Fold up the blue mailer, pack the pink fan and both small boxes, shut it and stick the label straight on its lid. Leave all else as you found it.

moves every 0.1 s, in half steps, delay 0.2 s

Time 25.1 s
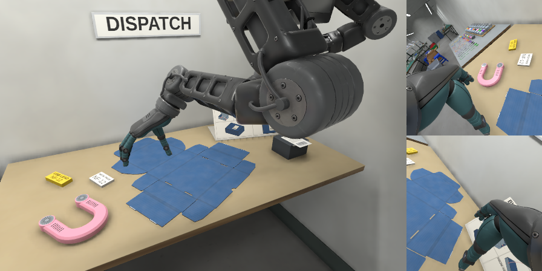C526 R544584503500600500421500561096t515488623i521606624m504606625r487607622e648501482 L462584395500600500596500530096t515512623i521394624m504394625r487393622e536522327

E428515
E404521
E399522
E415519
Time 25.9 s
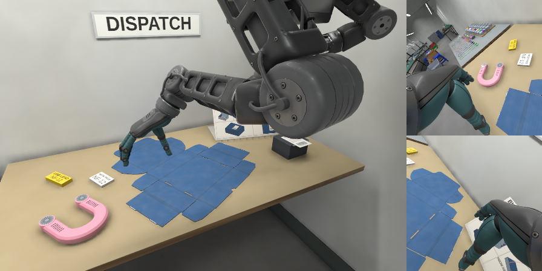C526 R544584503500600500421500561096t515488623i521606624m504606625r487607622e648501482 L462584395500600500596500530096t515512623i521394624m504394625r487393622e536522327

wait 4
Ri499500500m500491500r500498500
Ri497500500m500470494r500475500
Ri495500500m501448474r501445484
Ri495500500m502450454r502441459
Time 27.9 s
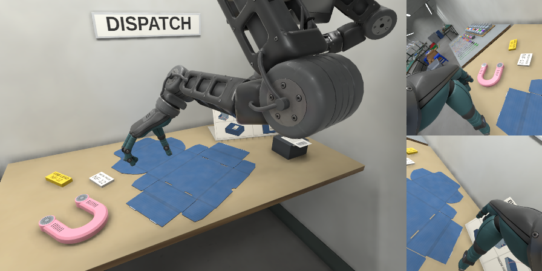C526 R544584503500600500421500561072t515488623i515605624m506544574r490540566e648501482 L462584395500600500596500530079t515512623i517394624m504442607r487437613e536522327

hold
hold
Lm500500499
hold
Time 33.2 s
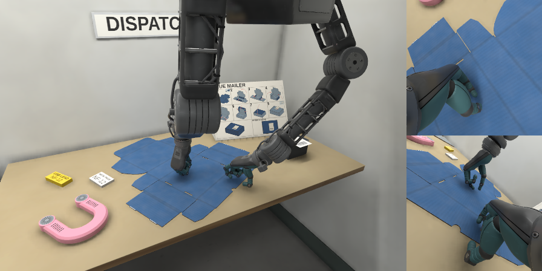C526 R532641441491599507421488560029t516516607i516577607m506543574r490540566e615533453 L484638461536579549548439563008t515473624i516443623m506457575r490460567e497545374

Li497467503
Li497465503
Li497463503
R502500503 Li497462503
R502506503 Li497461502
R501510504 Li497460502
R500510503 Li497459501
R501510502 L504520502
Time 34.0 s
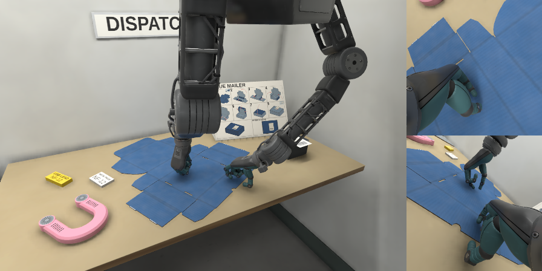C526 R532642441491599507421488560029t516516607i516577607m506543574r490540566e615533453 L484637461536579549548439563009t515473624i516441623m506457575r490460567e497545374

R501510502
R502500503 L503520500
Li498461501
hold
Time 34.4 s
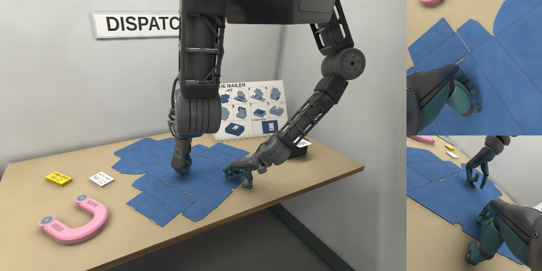C526 R532643441491599507421489560028t516517607i516577607m506543574r490540566e614533453 L485637462536579549548439563010t515473624i516439623m506456575r490460567e497545374

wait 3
R496500505 L502520499
R490500510
R485500514501500502500 Li499462501
R485500514
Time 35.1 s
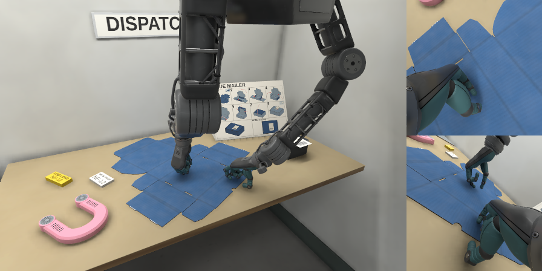C526 R532643442491599507421489560029t516516607i516577607m506543574r490540566e614534453 L485637462536579549548439563011t515473624i516438623m506456575r490460567e497545374

R487500512
R487502512
R487502510t500501499
R486502511 Li498463501
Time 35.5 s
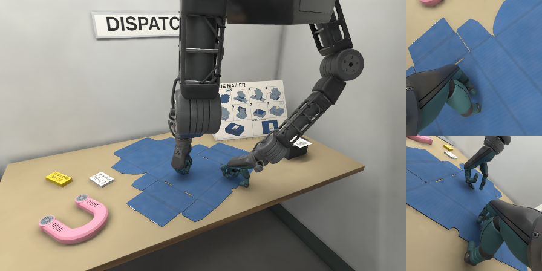C526 R529643444491599507421489560030t516515607i516577607m506543574r490540566e613534454 L485637462536579549548439563011t515473624i516438623m506456575r490460567e497545374

R487502512
Rt500503499
Li497462501
Rt500504499
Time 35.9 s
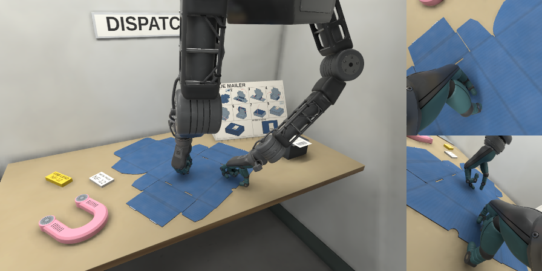C526 R529643444491599506420489560031t516514607i516577607m506543574r490540566e613534454 L485637462536579549548439563011t515473624i516438623m506457575r490460567e497545374

R487500512
R484486512t500505498
R481472515 Li497463501
R478462517
R473458521t499507496e513494510 Li496463501
R470458523e508500524
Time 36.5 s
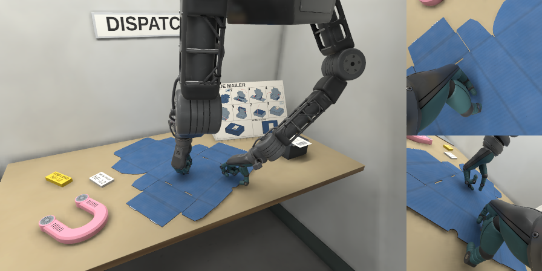C526 R529640444491599507420489559031t517514608i516577607m506543574r490540566e616533453 L485637462536579549548439563011t515473624i516438623m506457575r490460567e497545374

R479464516t500502499e509500518
R495474504t500497501
R494484505t500496502
R496492505t500497501
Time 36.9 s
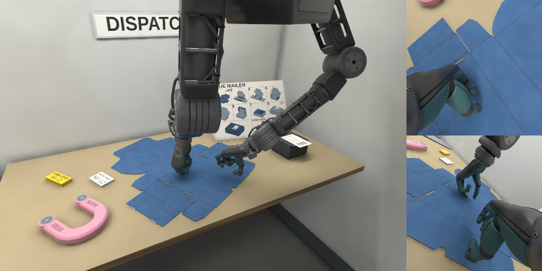C526 R524631448490599507421488560025t516520605i516577607m506543574r490540566e618532456 L485637462536579549548439563011t515473624i516438623m506457575r490460567e497545374

Li497463501
hold
hold
hold
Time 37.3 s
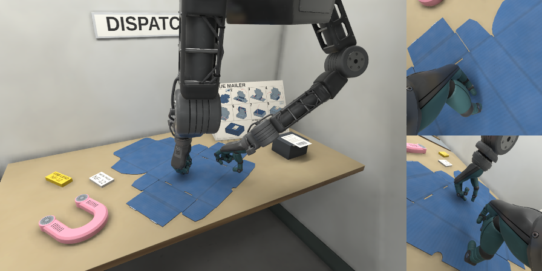C526 R523630448490599507421488560029t516517607i516577607m506543574r490540566e618532457 L485637462536579549548439563011t515473624i516438623m506457575r490460567e497545374

hold
R511504492
R523510485 Li498463501
R535516476
R539522475
R533532477501500502500
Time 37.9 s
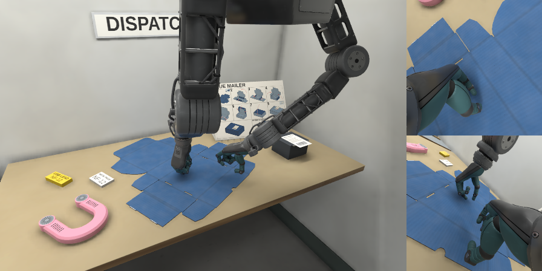C526 R528632445490599507421488560029t516517607i516577607m506543574r490540566e619531456 L485637462536579549548439563011t515473624i516438623m506456575r490460567e497545374

R523542485
R511538494
R503528498
R500516500
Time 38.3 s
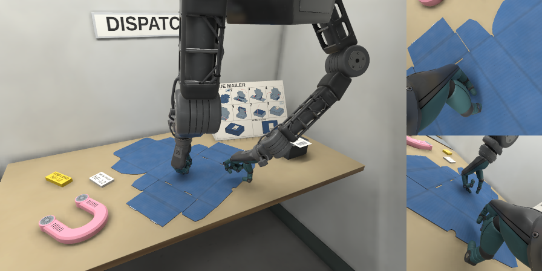C526 R533639442489599508421487560029t516517607i516577607m506543574r490540566e616533456 L485637462536579549548439563011t515473624i516438623m506456575r490460567e497545374

hold
hold
hold
hold
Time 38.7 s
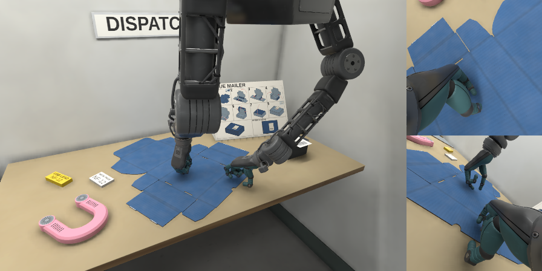C526 R533641442489599508421487560029t516517607i516577607m506543574r490540566e615534456 L485637462536579549548439563011t515473624i516438623m506456575r490460567e497545374

hold
R503500500
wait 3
R501504502
R501508502
R501510502
R501512502
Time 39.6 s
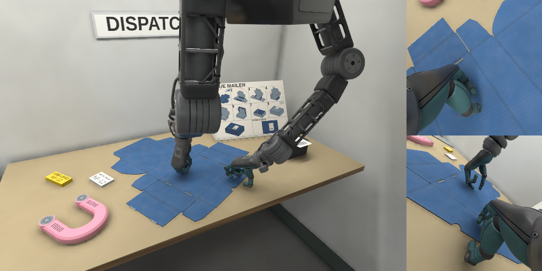C526 R533642442489599508421487560029t516517607i516577607m506543574r490540566e614534456 L485637462536579549548439563011t515473624i516438623m506456575r490460567e497545374

R500512500
R501500502
hold
hold
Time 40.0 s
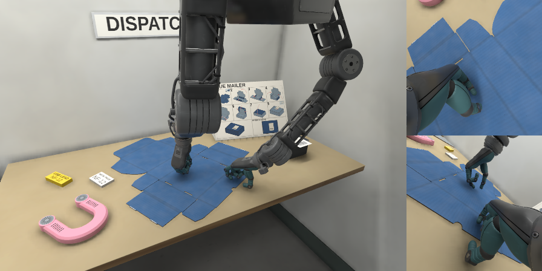C526 R533643441490599507421487560028t515517606i516577607m506543574r490540566e614534456 L485637462536579549548439563011t515473624i516438623m506456575r490460567e497545374

hold
hold
hold
R495500506
R490500510 Li497464501
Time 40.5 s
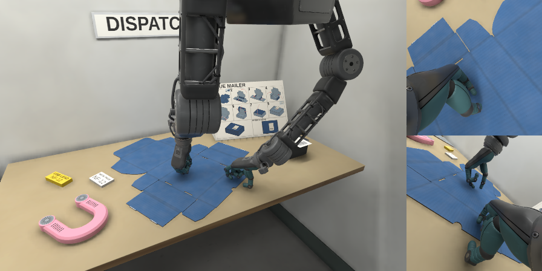C526 R533643442490599508421487560029t516517607i516577607m506543574r490540566e614534456 L485637462536579549548439563011t515473624i516438623m506456575r490460567e497545374

R486500511
R487500510
R487500510
R488500511
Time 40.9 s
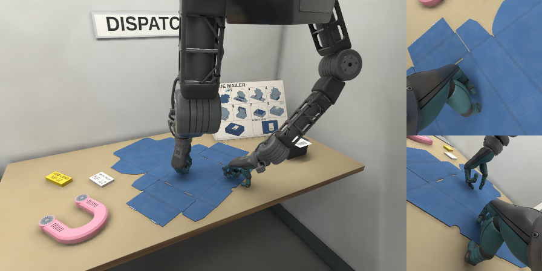C526 R530643444490599508421487560029t516517607i516577607m506543574r490540566e613535456 L485637462536579549548439563011t515473624i516438623m506457575r490460567e497545374

R490500510t501500500 Li497464502
R488502511
hold
hold
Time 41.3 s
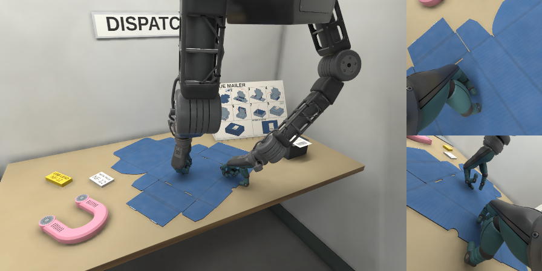C526 R529643444490599507421488559031t516515607i516577607m506543574r490540566e613535456 L485637462536579549548439563011t515473624i516438624m506457575r490460567e497545374

Rt500503499 Li497463501
Li497462501
R490502510t500504499
R487498512
R485496514
R484496512t500505498
R484496512
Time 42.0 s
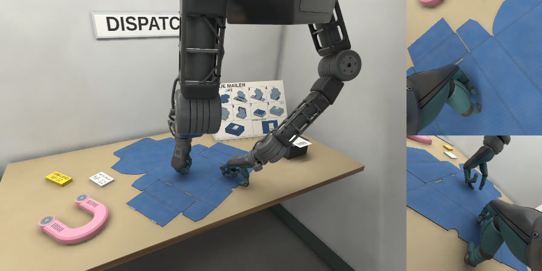C526 R529643444490599507420488559031t516514608i516577607m506543574r490540566e613535456 L485637462536579550548439563011t515473624i516438624m506457575r490460567e497545374

Rt500506497
hold
Rt500507496
R484494512 Li496462500
R482490513
R482488513t500506496
R480488513 Li496463501
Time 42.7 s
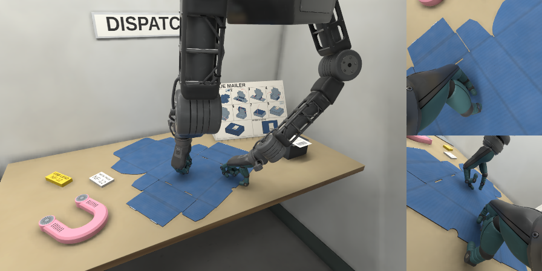C526 R530642444490599507420488559030t516516608i516577607m506543574r490540566e613535456 L485637462536579550548439563011t515473624i516438624m506457575r490460567e497545374

hold
hold
Rt499506495
hold
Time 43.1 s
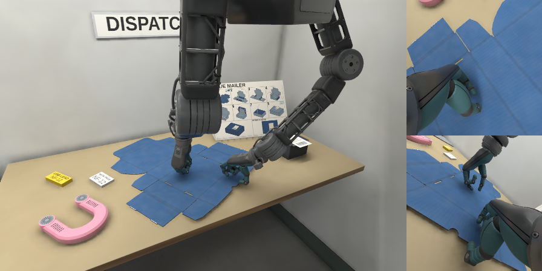C526 R530641444491599507420488559029t516516608i516577607m506543574r490540566e614534456 L485637462536579550548439563011t515473624i516438624m506457575r490460567e497545374

R480494513t499507495 Li495463501
R479490516
R479486516
R477480515t500505495
R478476511
R478476514
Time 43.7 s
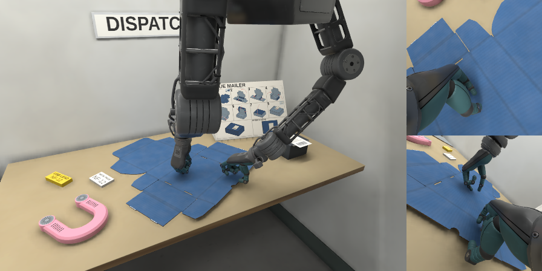C526 R529639445490599508420488559027t516518607i516577607m506543574r490540566e615534456 L484637463536579550548439562011t515473624i516437624m506457575r490460567e496545375

R477476515t500503496
R475476514t500502497
R475478514
R475478517 Li494463500
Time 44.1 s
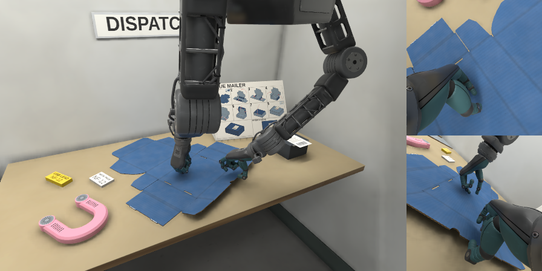C526 R528635446490599507420488559026t516519606i516577607m506543574r490540566e617532456 L484637463536579550548438562011t515473624i516437624m506457575r490460567e496545375

R475480517t501501497
R478486514t501501498
R481492512t502500498
R484496509
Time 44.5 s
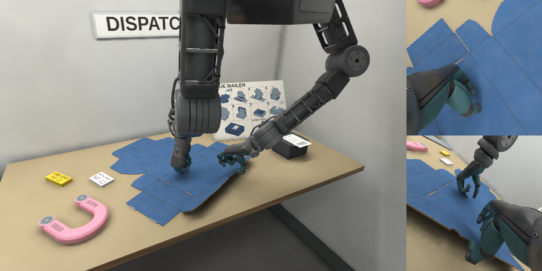C526 R526631448490599507420488559026t515519606i516577607m506543574r490540566e619532456 L484637463536579550548438562011t515473624i516437624m506457575r490460567e496545374

Rt502499498
hold
Rt502499498
R492502506
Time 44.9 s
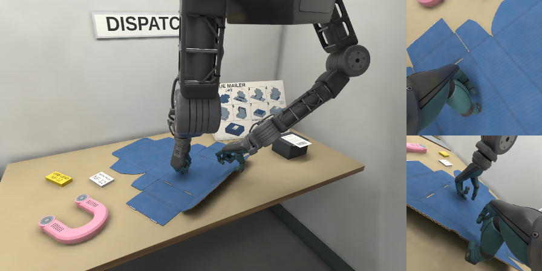C526 R525630448490599507420488559027t515518606i516577607m506543574r490540566e619532456 L484637463536579550548438562011t515473624i516437624m506457575r490460567e496545374

R505498506t502499499
R519496505
R541512494t499498500
R545532486
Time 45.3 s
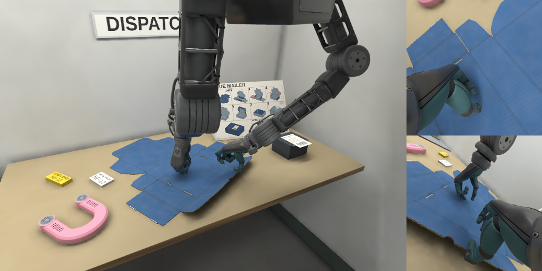C526 R525629449489599508421487560027t517518606i516577607m506543574r490540566e620531457 L484637463536579550548438562011t515473624i515437624m506457575r490460567e497545374

R535548483t499499500
R523554487
R496540505t500499500
R471518522
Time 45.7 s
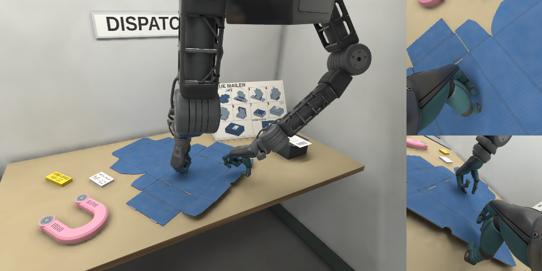C526 R533638447489599508421486560028t516517606i516577607m506543574r490540566e619532458 L484637463536579550548438562011t515473624i515437624m506457575r490460567e497545375

R464482525
R471452522 Li495463500
R471446525
R460454530 L509524488
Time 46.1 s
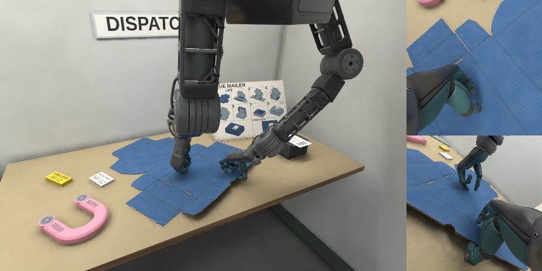C526 R527637451489599508421487560029t516516607i516577607m506543574r490540566e617533458 L484637463536579550548438562011t515473624i515437624m506457575r490460567e497545375

R451466538t499501499
R444480542 Li496463500
R441500545t498502499
R444516545
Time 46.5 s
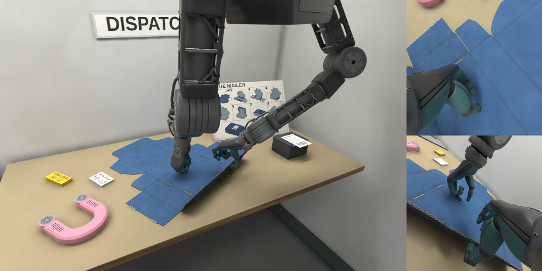C526 R518629457489599508421487559030t517515607i516577607m506543574r490540566e616534459 L484637463536579550548438562011t515473624i516438624m506457575r490460567e497545375

R450534540e448528527 L508524491i495463501
R459544536e444528542
R473542528e453522534
R484538522e465514517
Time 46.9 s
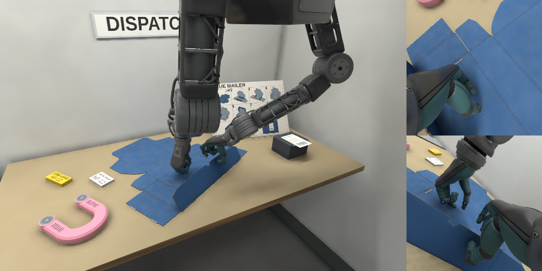C526 R507633466489599508421487560029t516516607i516577607m506543574r490540566e606539464 L484637463536579550548439562011t515473624i516438623m506457575r490460567e497545375

R487532520t501502500
L508524491
Rt504502500
hold
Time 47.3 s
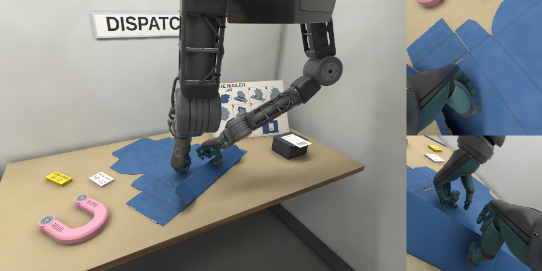C526 R505635466492599506420490559029t513516606i516577607m506543574r490540566e604540466 L484637463536579550548439562011t515473624i516438623m506457575r490460567e496544375

R491528522t505502500 Li494462501
R498512517
R507494510t505501500 L508522491
R524470492t504501500
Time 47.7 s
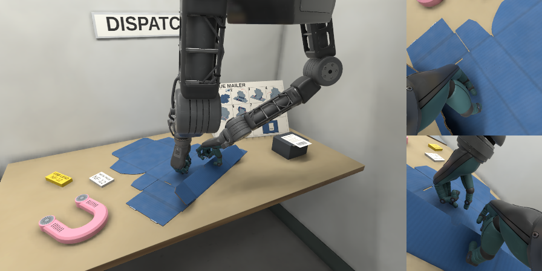C526 R506635466492600506420490560029t515517607i516577607m506543574r490540566e605540466 L484637463536579550548439563010t515473624i516439623m506457575r490460567e496545375

R539450475
R553442477501500502500t500501500
R556444495499500498500
R565460519t498501500
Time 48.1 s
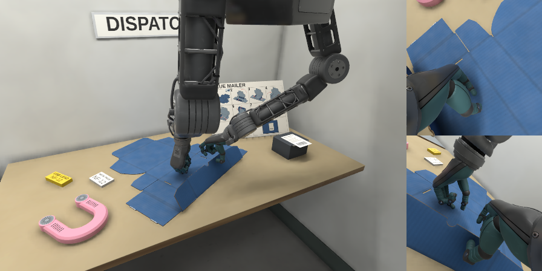C526 R511627463490599507421487560028t519517607i516577607m506543574r490540566e615535465 L484637463536579550548438562011t515473624i516438624m506457575r490460567e497545374

R571476534498500497500t498500500e557464542
R576484540496500495500t498499500e555460549 Li495463500
R576484543496502495500e552456546
R576486540496500495500
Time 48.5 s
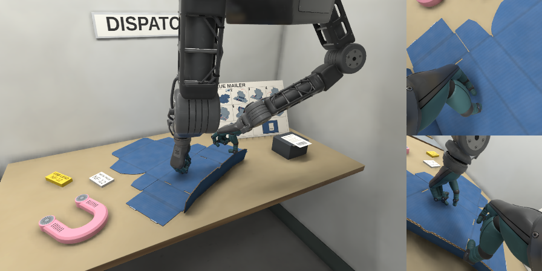C526 R527618470492600506420490560028t517517607i516577607m506543574r490540566e628527473 L484637463536579550548438562011t515473624i516438624m506457575r490460567e497545374

R573486540498500494500
R560488532 Li496462501
R541492521499500498500 L510524490
R520496510
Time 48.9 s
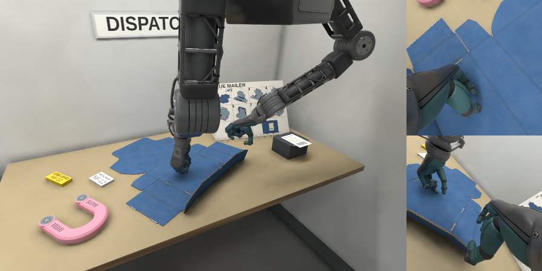C526 R540615477495600504420494560028t516517607i516577607m506543574r490540566e637517482 L484637463536579550548438562011t515473624i516438624m506457575r490460567e497545374

hold
hold
hold
hold
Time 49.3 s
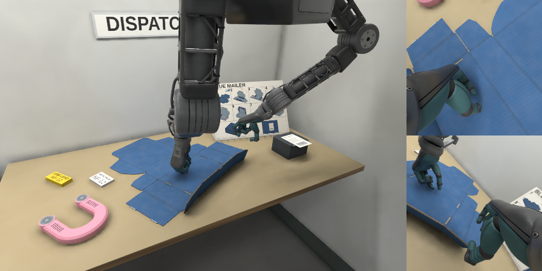C526 R544614479495600503420494560028t516517607i516577607m506543574r490540566e639515483 L484637463536579550548439563011t515473624i516438624m506457575r490460567e497545374

R504502499
R506502498
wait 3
Rt500499501i500501502
Rt501495508i499507510
Rt502487515i498517516
Rt499478515i500522513
